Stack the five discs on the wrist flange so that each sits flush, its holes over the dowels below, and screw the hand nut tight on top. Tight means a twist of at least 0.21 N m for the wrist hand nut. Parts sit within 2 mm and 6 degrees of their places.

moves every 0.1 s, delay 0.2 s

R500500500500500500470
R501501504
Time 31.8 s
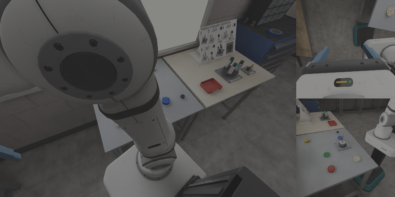C553 R403598257500600500577500564110e491518276

R503504511
R507508523
R511513535499501499500
R514516546498502498500
R516519553497504497500
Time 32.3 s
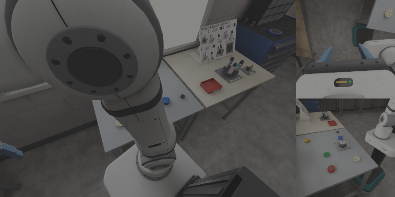C553 R404600264500600500577500564080e492518277

R517520556496505497500
R517521556496505497500
R518521557496504496500
R518521556495505496500
R519521556495505496500
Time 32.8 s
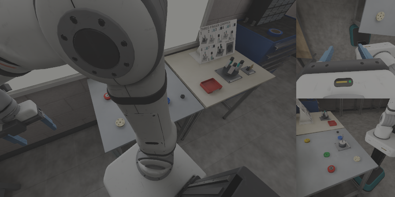C553 R413611293505600492581501558080e494518282

R521522555496505496500
R523522554496505497500
R526522553496505497500
R530521551495505497500
R534522548495504496500
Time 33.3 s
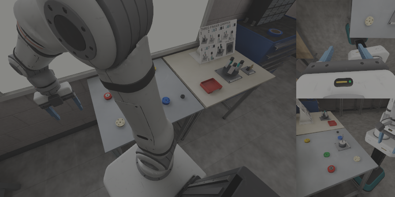C553 R424622320509598482586501550080e489519292

R541522539495504496500
R549521529496505497500
R551527517496505497500
R547537509495505497500
R535549504495504496500
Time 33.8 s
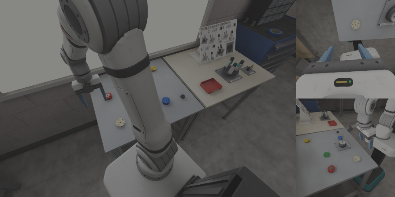C553 R442632337512596473590501544080e488521300

R525556503495505497500
R517560501495504497500
R512561500495504498500
R507559500497503498500
R504554500498502499500
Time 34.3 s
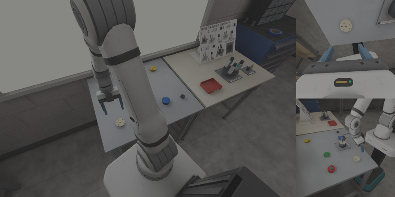C553 R457661339514591462593500536080e479531321

R502543500
R501530500
R500516500
R500506500
hold
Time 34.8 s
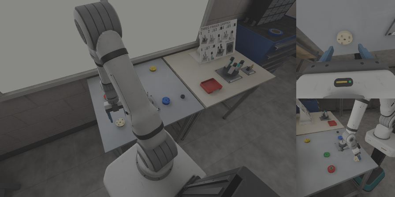C553 R458681340514590460594500534080e471542334

hold
hold
R500505499
R499511498
R499516498
R499518499
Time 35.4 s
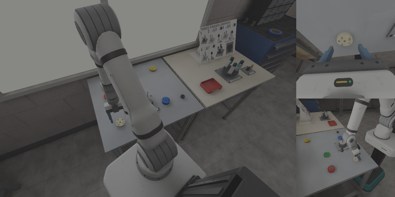C553 R458683339514590460594500534080e469544336

R500516499
R500511500
R500505500
hold
hold
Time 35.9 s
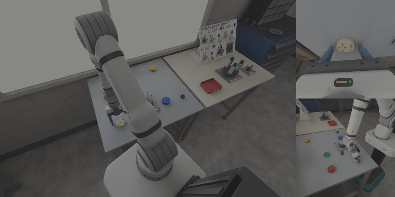C553 R458690339514591460594500534080e467549339

hold
R500500500500500500465
hold
hold
hold
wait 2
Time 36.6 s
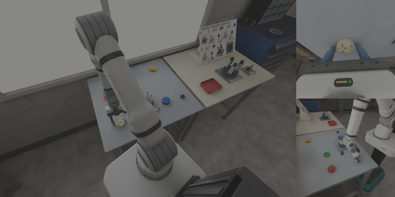C553 R458690339514591460594500534060e467549339

hold
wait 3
R500492500
R501482501
R503466503500497500500
R506454506500493500500
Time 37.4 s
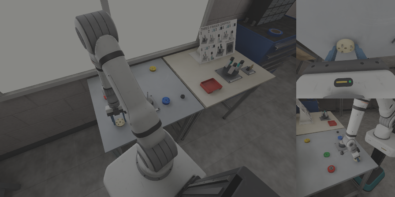C553 R458687339514591460594500534057e468546337

R511445512500489500500
R517444519500486500500
R524448528500484500500
R531454535500483499500
R536463542500483499500
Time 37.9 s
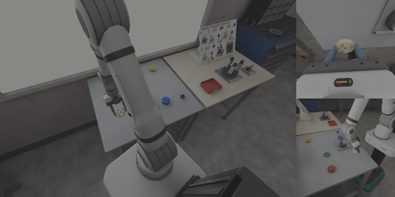C553 R464662347521591464586501552057e481532324

R540471546499483499500
R542478548499483499500
R542482549500483499500
R539489544501487499500
R533496537501491499500
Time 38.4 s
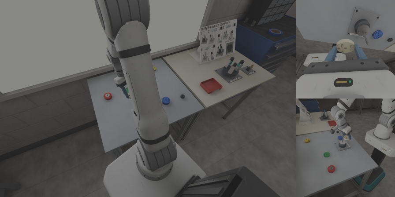C553 R484647369531591471567501574057e491529325

R522504525
R511508514500498500500
R504507505
hold
hold
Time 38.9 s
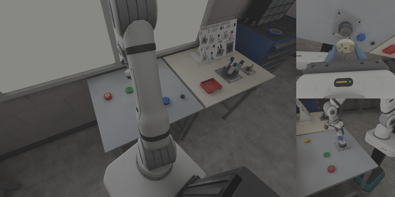C553 R493648380533591474561500579057e494532331

hold
hold
R505501496
R510503492
R517505487
R519506485
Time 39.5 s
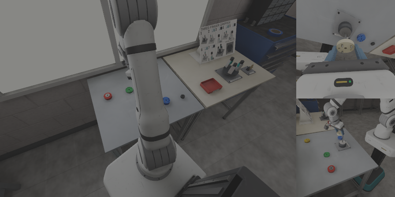C553 R495648379533591474561500579057e495532330

R516507487
R510506492
R505504497
hold
hold
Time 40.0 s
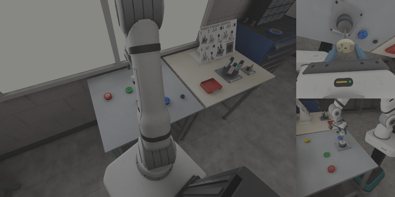C553 R502652374533591474561500579057e498530329

hold
R499502500
R500505500
R500506500
R500506499
hold
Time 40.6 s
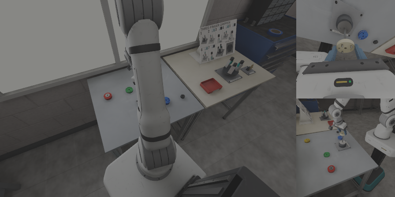C553 R502653374533591474561500579057e497531330

hold
hold
R500505500
R500510500
R500514500
R500516500
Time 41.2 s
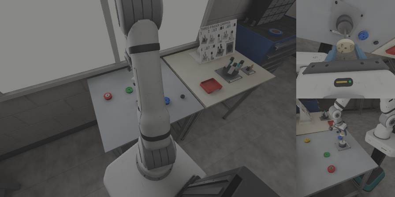C553 R502656374533591474561500579057e497532332

R500522500
R500529500
R500533500
R500532500
R500524500
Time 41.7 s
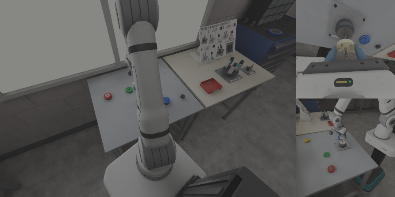C553 R502667374533591474561500579057e495538340

R500516500
R500510500
R500508500
hold
hold
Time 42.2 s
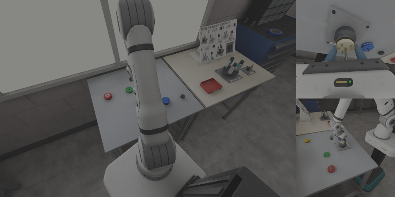C553 R502676374533591474561500579057e494543345

R500501500
hold
hold
R500500500
hold
hold
hold
R500500500500500500521
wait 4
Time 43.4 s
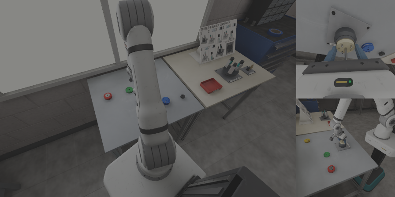C553 R502677374534591474561500579068e493543346

hold
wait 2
R500493500
R500484500
R500470500
R500459500
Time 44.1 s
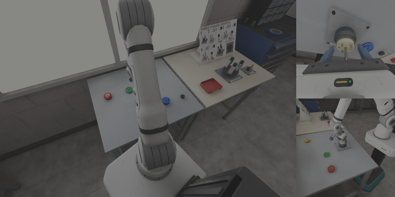C553 R502675374533591474561500579078e494541344

R501448501502504502500
R506446502503510504500
R523463506506520506500
R539488510509528508503
R548513513512533509500
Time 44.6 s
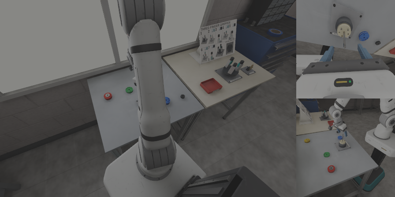C553 R503653375528593474568500573078e499531331

R548527513514534508500
R545537512515534506500
R541543512515533504500
R532545509514528502500
R523543506511521500500
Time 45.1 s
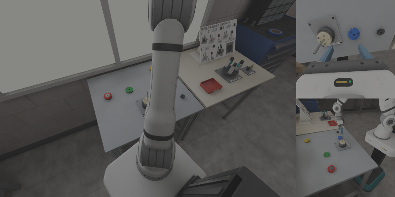C553 R526663381503599488597500525081e515531331

R512534503506512500500
R505524502
R501512501
hold
hold
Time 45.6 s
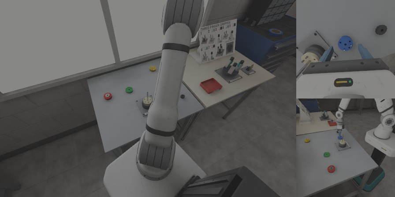C553 R534680383499600499600501499081e525539341

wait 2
R500506499
R499513498
R499519498
R499521499
R500518499
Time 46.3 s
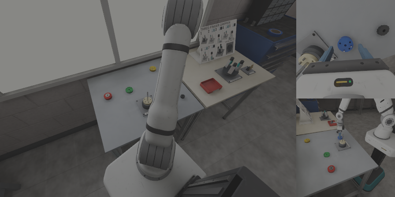C553 R534684383500600500600500500081e525542345

R500513500
R500506500
hold
hold
R500500500500500500464
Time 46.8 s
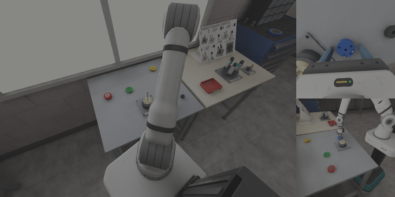C553 R534691383500600499600500500081e526546349

hold
hold
hold
hold
hold
hold
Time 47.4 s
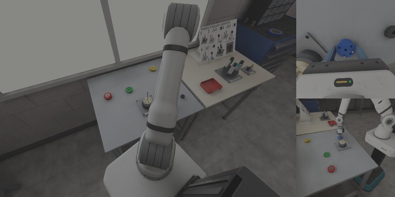C553 R534691383500600500600500500058e526546349

hold
R500492500
R500483500500497500500
R498471499501486500500
R497465498500474500500
R495463499500464500500
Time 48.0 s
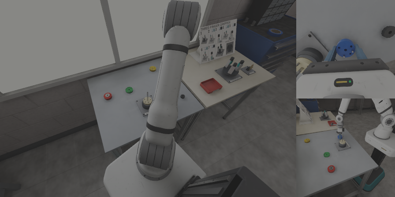C553 R534685383500600500600500507057e525542345

R494466499500458500500
R491468498500455500500
R489469497500455500500
R486470497500455500500
R484472496500456500500
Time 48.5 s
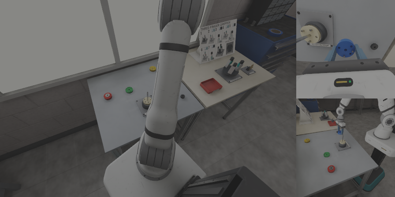C553 R530668382500600500571500570057e520532332

R481474495499455500500
R479476494499455500500
R476479494500455501500
R474482494500456501500
R472484493500456500500
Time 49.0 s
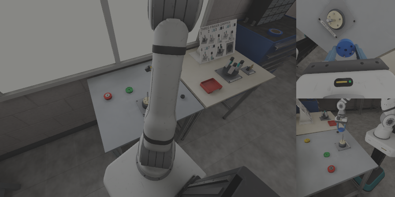C553 R521656379501600500509500600057e515526322

R471486493500456500500
R468489492500461501500
R468493492500469501500
R476500494500482500500
R486507496500492500500
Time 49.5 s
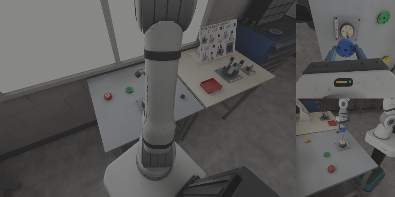C553 R505649375500600500437500577057e508522313

R495507498
hold
hold
hold
hold
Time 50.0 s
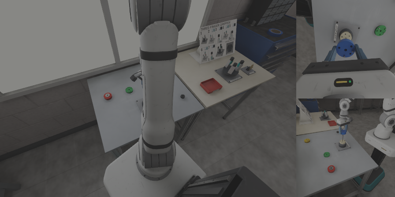C553 R501651374500600500431500573057e507522314

R499503501
R499506501
R499507501
R500506500
R500505500
R500505500
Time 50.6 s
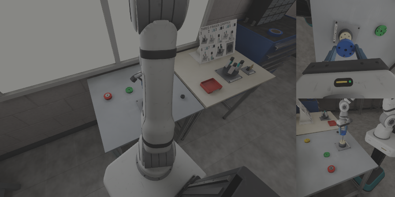C553 R501654374500600500432500573057e507523316

R500503500
hold
hold
R500504500
R500510500
R500513500
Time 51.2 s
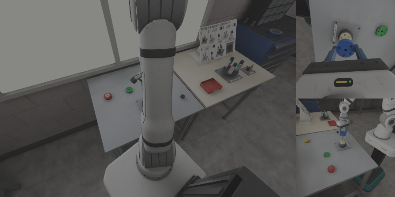C553 R501655374500600500432500573057e506524317

R500514500
R500519500
R500530500
R500535500500500500500
R500527500
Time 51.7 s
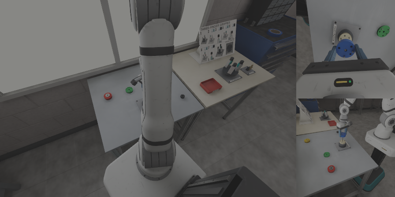C553 R501663375500600501432500573057e506528326

R500519500
R500513501
R500508500
R500506500
R500504500
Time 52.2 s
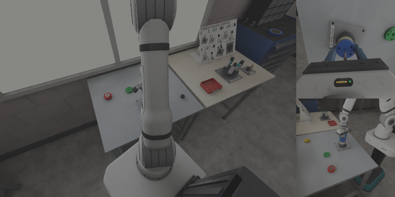C553 R501674374500600500432500573057e505532333

R500502500
hold
hold
R500500500500500501500
R500501500499500501500
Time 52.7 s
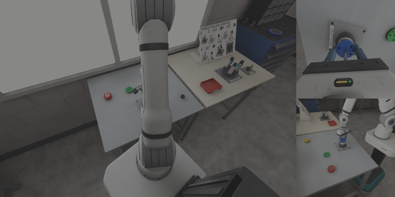C553 R501676375500600501432500573057e505533335

R500502500499500501500
R500502500499500501500
hold
hold
hold
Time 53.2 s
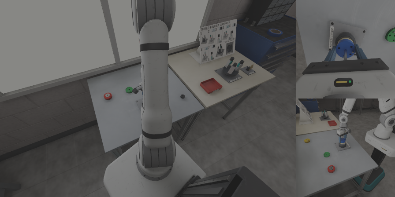C553 R501676375499600500431499573057e505533336

R500500500500500500500
hold
hold
hold
hold
hold
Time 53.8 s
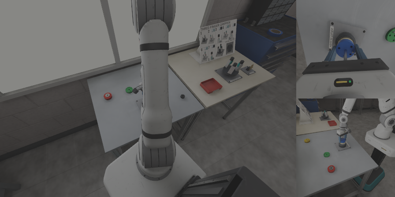C553 R501676375499600500432499573057e505533335

hold
hold
R500500500500500500521
hold
hold
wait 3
